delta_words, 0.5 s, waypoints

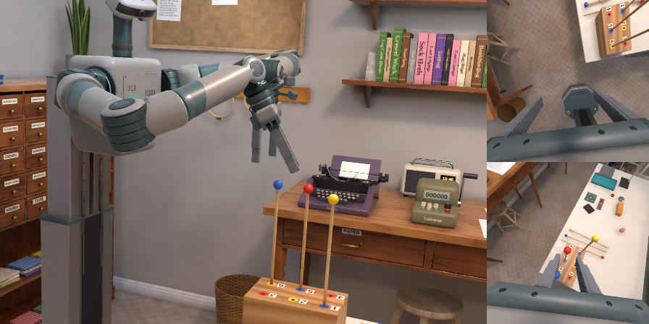R 140 266 1392, 49 87 -3, -7 0 -100, 39. L 82 302 1727, 0 100 0, -41 0 -91, 128. Camera 705, 1 19 98, 100 -5 0

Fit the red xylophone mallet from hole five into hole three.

R right 44 down 118 tipaway 0 L right 0 tipaway 0
